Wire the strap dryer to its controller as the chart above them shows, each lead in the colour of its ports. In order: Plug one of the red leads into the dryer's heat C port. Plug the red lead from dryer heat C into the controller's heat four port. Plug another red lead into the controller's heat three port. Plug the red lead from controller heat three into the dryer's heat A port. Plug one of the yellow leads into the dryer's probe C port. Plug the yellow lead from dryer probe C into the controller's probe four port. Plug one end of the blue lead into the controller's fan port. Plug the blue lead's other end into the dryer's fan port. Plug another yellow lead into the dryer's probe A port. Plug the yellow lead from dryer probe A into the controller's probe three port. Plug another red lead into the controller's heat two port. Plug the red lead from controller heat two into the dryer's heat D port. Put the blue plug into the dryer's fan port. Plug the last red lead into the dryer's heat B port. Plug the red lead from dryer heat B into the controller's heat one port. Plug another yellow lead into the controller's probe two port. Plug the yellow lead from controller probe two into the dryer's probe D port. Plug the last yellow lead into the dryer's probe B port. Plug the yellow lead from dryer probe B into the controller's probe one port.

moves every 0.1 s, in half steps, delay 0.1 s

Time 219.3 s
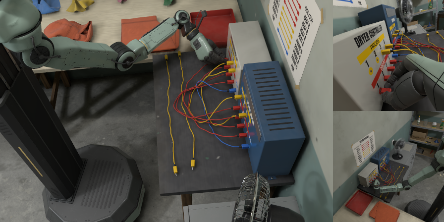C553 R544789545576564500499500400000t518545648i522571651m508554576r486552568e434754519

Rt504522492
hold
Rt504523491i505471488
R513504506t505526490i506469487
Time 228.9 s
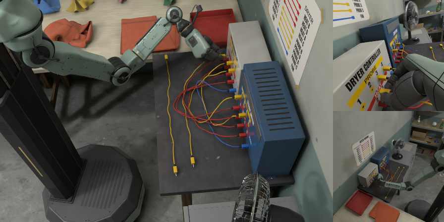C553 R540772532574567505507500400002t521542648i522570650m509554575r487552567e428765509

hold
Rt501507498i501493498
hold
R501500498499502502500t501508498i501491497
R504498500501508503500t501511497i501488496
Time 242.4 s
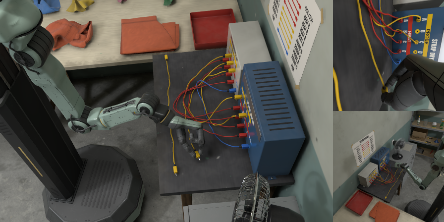C553 R510788423530564429591502541000t520543648i522570651m508554576r487552568e392788464

R527482514501466498500t503517494
R530482516503464499500
R533482515502464501500
R533484515500466500500
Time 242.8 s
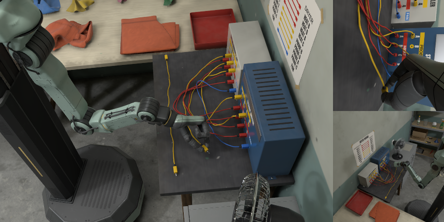C553 R517784427548564440577501564000t519543648i521570650m508554576r487552568e397787461

R534482518500466500500
R534480518502464501500
R535480516503464499500
R534478513503466499500
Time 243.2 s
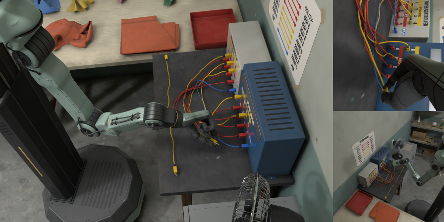C553 R525780432563564456557501582000t520543648i521570650m508554576r487552568e406784456

R534478513502466501500
R534478513500466500500
R533476515500464500500
R532476512502464501500
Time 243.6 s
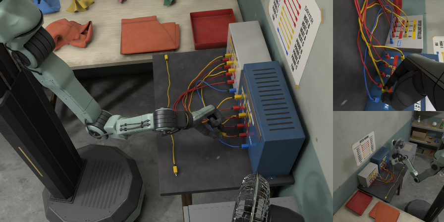C553 R533775436572564474533501594000t520543648i521570650m508554576r487552568e417779450

R534480509502466501500
R533484508502466501500
R533484508502464501500
R530488504500468500500
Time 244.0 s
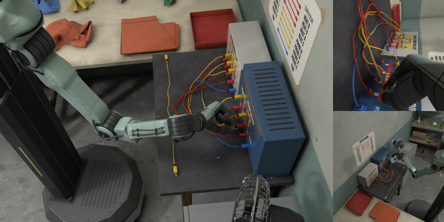C553 R541771439576564495507500600000t520543648i521570650m508554576r487552568e429770443

R522494502500474500500
R518500501500484500500t502515496i502484495
R520502502500494500500t502513496i502486495
R517504503t501507498i501492497m500501499r500500499
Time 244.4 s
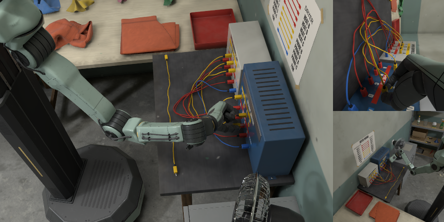C553 R546771440577564505493500600000t520543648i521570651m508554576r487552568e436765440

hold
hold
hold
hold
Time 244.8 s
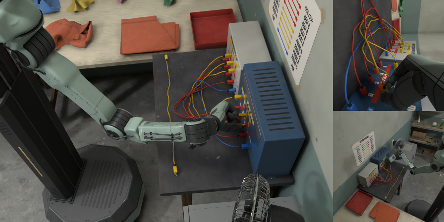C553 R547771440577564505493500600001t520542648i521571650m508555575r487552567e437764440

hold
R509502501501502503500t502509497i502489497m500499501r500500501
R515502502t502513496i502486496
R515502502500502500500
R511502502
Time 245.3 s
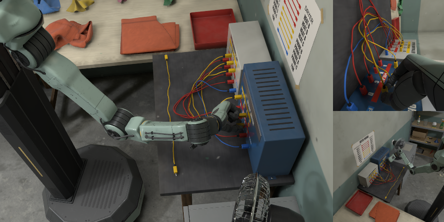C553 R549771440576565504495500600000t520543648i521570651m508554576r487552567e438763440

R506500501
R507500500499500497500
R509500501t501514496i502484495
R509502501t501517494i503481493
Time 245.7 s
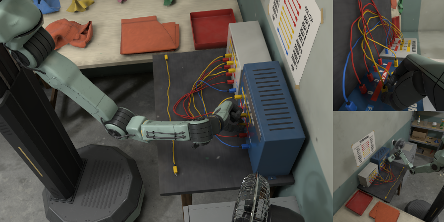C553 R550771440577564504495500600000t521543648i521570651m508554576r487552568e438763440

R507502500501500498500t502520493i504478492
Rt502522492i504476490
Rt503525491i505473489
Rt503528489i506471487
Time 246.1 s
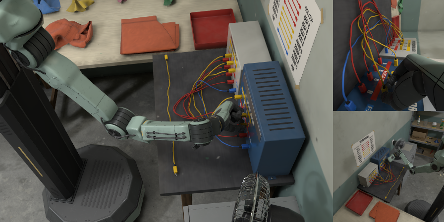C553 R551771441577564504495500600000t520543648i521570650m508554576r487552568e439763440

R504500500
R507500500
R511498497499500502500
R514500499
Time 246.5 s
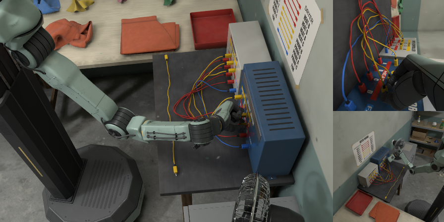C553 R551771440577564504495500600000t520543648i521570650m508554576r487552568e439762440

R514500499
hold
hold
hold
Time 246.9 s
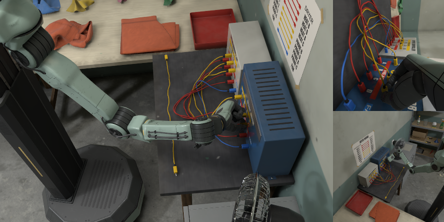C553 R552771440576565504495500600000t521543648i521570650m508554576r487552568e440761440

R513504498500502493500
R515506498500502488500
R518506497
R520504498500500496500
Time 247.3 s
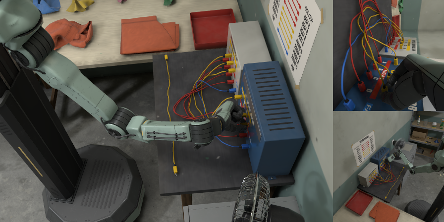C553 R552771440579561504495500600000t521543648i521570650m508554576r487552568e439763440

hold
R514504499
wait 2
R513504498t501514496i503485495
R510504499t500499500i500499500
R509504501i500501500
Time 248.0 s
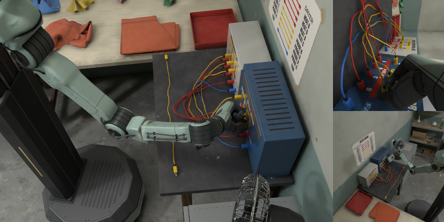C553 R553771440580560504495500600000t521543648i522570650m508554576r487552568e439763440

R506504501
R502502501t500500499i500501500
R500498500t500499500
R496486500t500496500i499504500
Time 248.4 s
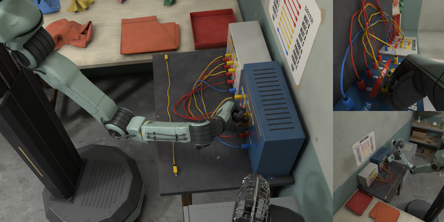C553 R553771440580560504495500600003t521541648i522572651m508554576r487552568e438763440

R489470498500502500500t500496500i499505499
R480460498500512500500t500497500i499504499
R474458496499522502500i500502500m500499505r500498505
R468468495499530502500t499500500r500497508
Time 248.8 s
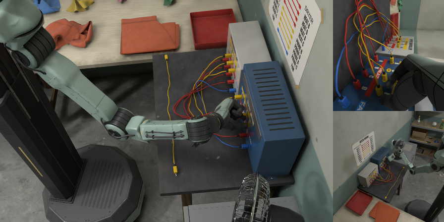C553 R550765440580560499501500600009t521537648i521576650m508554576r487552568e436765441

R464482490500536500500i500499500m500497506r500497508
R460500485502538501500m500500507r500499506
R456514480499536502500r500500504
R450526479499536502500m500502504r500500503
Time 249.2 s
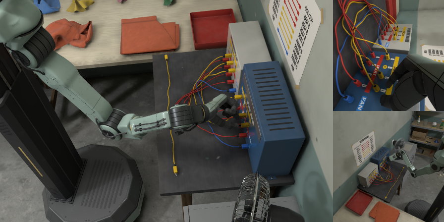C553 R543761437577561480525500597008t520537648i521576650m508551583r487548576e429771445

R444534476500536500500m500500503
R439540473500536500500m500500503
R436542471499538502500
R433542471499538502500
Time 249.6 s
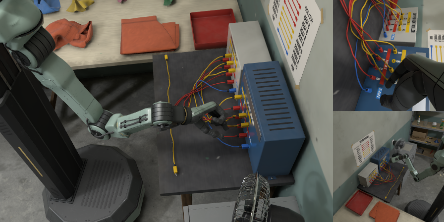C553 R528770429566562458554500584008t520537648i521576650m508552589r487548579e410782453

R430542472499536502500
R427542470501538503500
R427538470501538503500
R426532472499536502500
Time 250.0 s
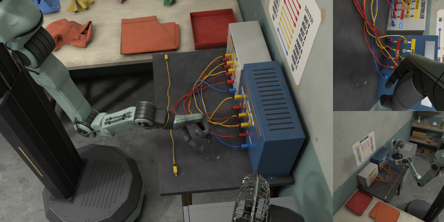C553 R511779422551563441576501566008t520537648i521576650m508552589r487548579e394787461

R429528474499538502500
R436526475499538502500
R442522477499538502500
R450520479501538503500
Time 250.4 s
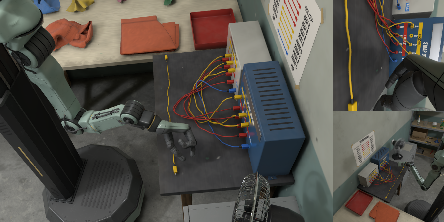C553 R495785415532564430591501542008t520537648i521576650m508552589r487548579e381789466

R463516484502536501500
R478514489500530500500
R489512496499524502500
R497510498499516502500
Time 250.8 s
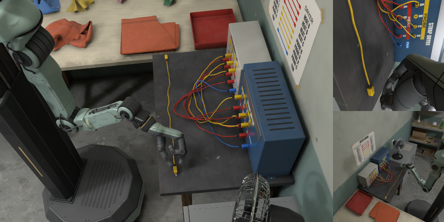C553 R487788412513564425598501518008t520537648i521576650m508552589r487548579e378789467

R503510499499508502500
R503508499
hold
hold
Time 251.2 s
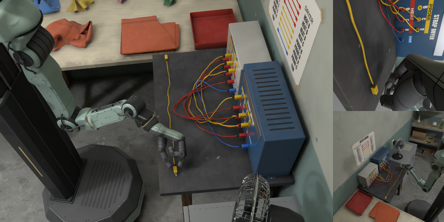C553 R487790411508564424599502512008t520537648i521576650m508552589r487548579e379789467

R500514500501502498500
R500528500
R498532499
R498528499
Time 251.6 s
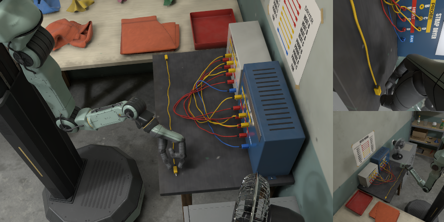C553 R487794411508564424599501511008t520537648i521576650m508552589r487548579e377789468

R500520500
R499516502
hold
R499506502502500501500
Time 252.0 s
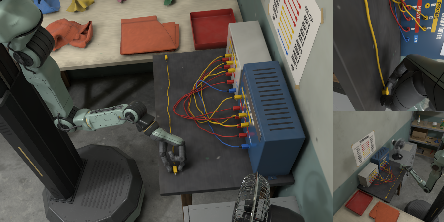C553 R487798411508564424599501511008t520537648i521576650m508552589r487548579e375789468

hold
hold
Rt500502500i501497500
Rt500504500i501496500
hold
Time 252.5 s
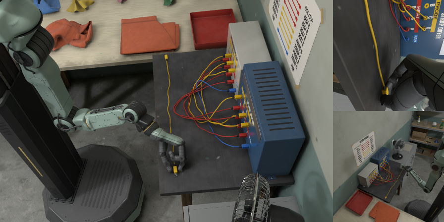C553 R487797411508564424599500511006t520539648i521575650m508552589r487548579e375789468

Rt500503500i501494500
Rt500503501i501494500
Rt500503500i501493499
Rt499504500i501491499
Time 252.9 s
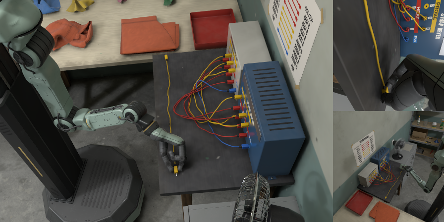C553 R487797411509564424599500511002t520542649i521573651m508552589r487548579e375789468

Rt500501500i501495499
R498508499t501507498i502489497m500500499r500500499
Rt502514495i503483494m500499496r500500496
Rt502518493i504478492
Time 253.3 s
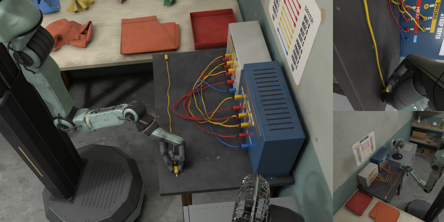C553 R487797411509564424599500511000t520544649i521572651m508552588r487548578e375789468

Rt502517494m500500496r500500496
Rm500500496r500500497
Rm500500496r500500497
Rm500500496r500501497
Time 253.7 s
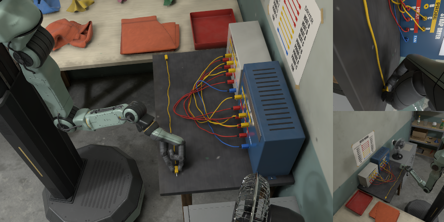C553 R487797411509564424599500511000t520545648i521572651m508552583r487548574e375789468

Rm500500496r500501497
R498500499
R497486501m500500497r500501497
R500462500501498503500
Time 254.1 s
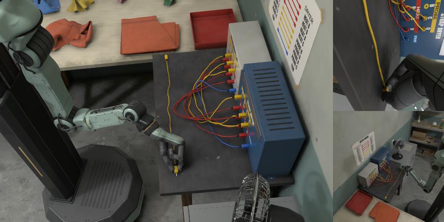C553 R487796411508565424599501511000t520544648i522571651m508552579r487550570e376789468

R503436502500494500500t501511497i502484495m500501498r500501498
R508416507500486500500t501507498i501489496m500501498r500501498
R512406514500476500500t501508498i501488496m500501498r499502499
R519408519500468500500t502511497i502487496m500501499
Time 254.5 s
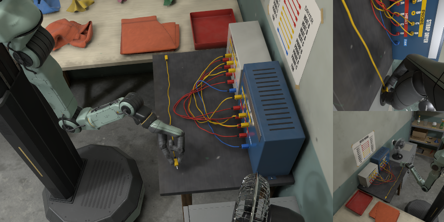C553 R489779413517564425597501522000t519543649i521570651m508553576r486551567e384789466

R527420525500464500500t502514496i502486496
R534438532500464500500t503516495i503484495
R540452538502464501500t503517494i503482493
R546466544502464501500t503519494i504480493
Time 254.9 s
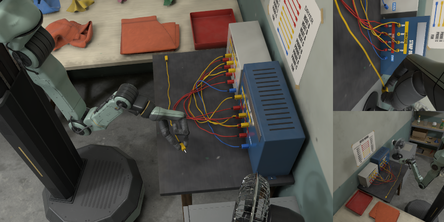C553 R497764421537564433588501548000t520543649i522570651m508554576r486552567e396787461

R548478548500464500500i503480493
R552488550501462498500t503518494
R553496551503462499500
R554502554502464501500
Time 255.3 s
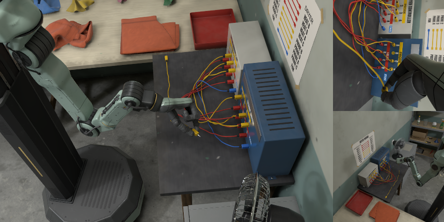C553 R509761432554564445571501571000t520543649i521570651m508554576r486552567e405785458

R556508555500462500500
R554512554501462498500
R553512551503462499500
R554514549503462499500
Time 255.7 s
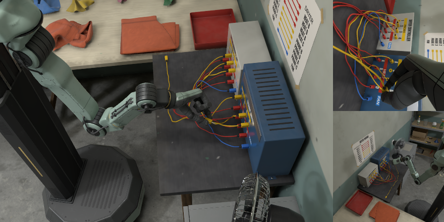C553 R521763445567564463548501588000t520543649i521570651m508554576r486552567e412782456

R554516546503462499500
R550516544501462498500
R548514541501464498500
R548514533502464501500
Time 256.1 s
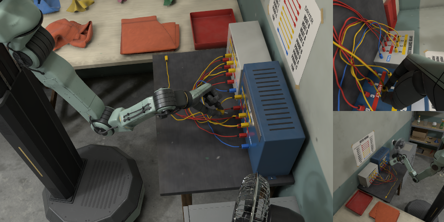C553 R533766456575564483522500598000t520543649i521570651m508554576r486552567e421778454

R546514528502462501500
R539514521503466499500
R529510513503472499500
R524508507500482500500
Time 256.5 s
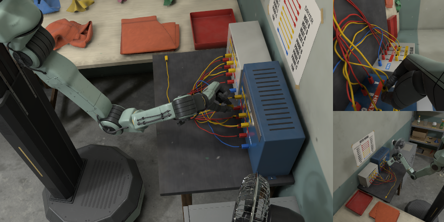C553 R542769461577564503497499600000t520543649i521570651m508554576r486552567e431772451

R523508505500492500500
R517506503t503513496i503486495
Rt502508498i501490497
Ri501490497
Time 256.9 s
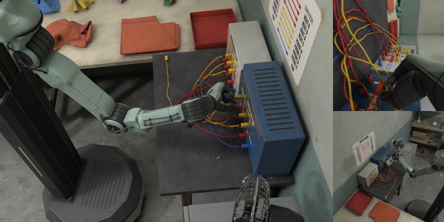C553 R545770462576564506493499600000t520543649i522571651m508554576r486552567e434769450

hold
Rt502510497
R503504502500502500500t502513496i502487496
R511506504500506500500t502515495i502485495
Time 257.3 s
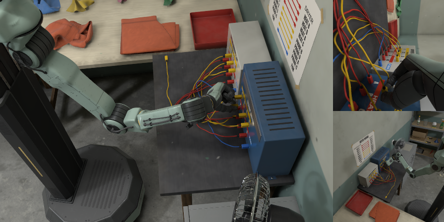C553 R545771462577564505494499600000t520543649i521571651m508554576r486552567e434770451

R514506504498506499500
R512502503499504497500
R509500501
R507500500501500498500
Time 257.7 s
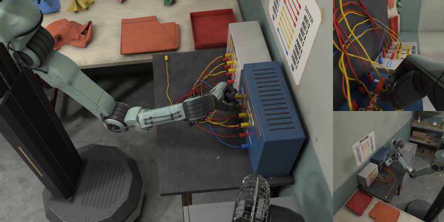C553 R548771463577563503497500600000t521543649i521571651m508554576r486552567e434770452

R507502500t502515495i503483494
R509502501499500497500t502518494i503480493
R509500501t502521492i504478491
Rt502524491i504475490
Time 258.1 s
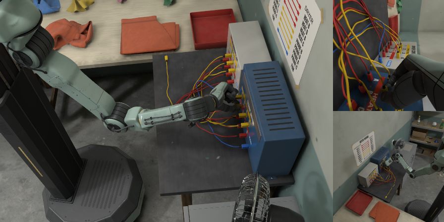C553 R549771463578562503497500600000t521543649i521570651m508554576r486552567e434769452

R505502499t503527489i505473488
Rt503529488i506470487
hold
hold
